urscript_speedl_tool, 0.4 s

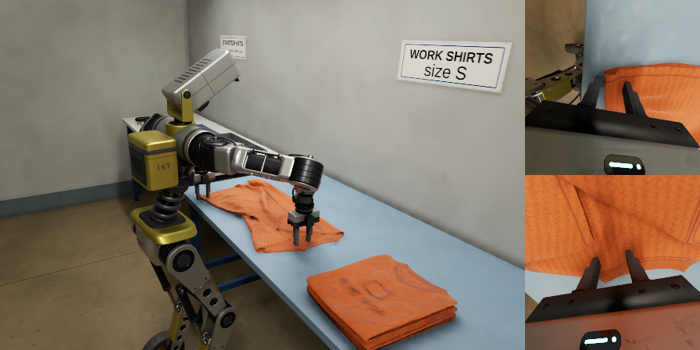R 163 709 1250, 0 100 0, 86 0 51, 45. L -262 709 1642, 2 100 1, 86 -2 50, 38. Base. Camera 724, 1 34 94, 100 -2 0

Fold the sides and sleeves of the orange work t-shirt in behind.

speedl(in_tool([0.000, 0.000, 0.000, 0.00, 0.00, 0.00]), a=5) # right
rq_move(148) # right
speedl(in_tool([-0.002, 0.006, 0.000, -0.02, 0.00, 0.00]), a=5) # left
rq_move(178) # left
set_base([0.000, 0.000, 0.000])
